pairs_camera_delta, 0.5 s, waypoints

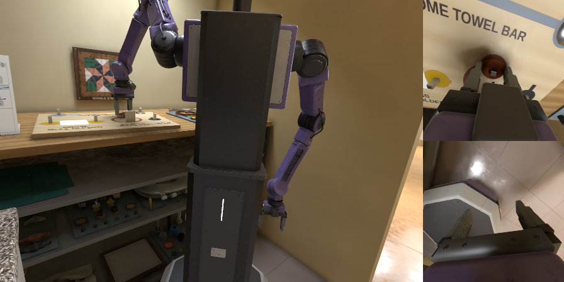R 288 412 1069, -7 96 27, 99 9 -8, 94. L -436 -141 1092, -7 96 27, 77 -12 62, 51. Base. Camera 1082, 7 -96 -27

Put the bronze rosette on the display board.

R: position x=+0 y=+0 z=+0 | L: position x=-1 y=+14 z=+4 rotation rx=-0.2 ry=+0.0 rz=+0.0 grip=-10 | base forward=+0 left=+0 turn_left=+0.0
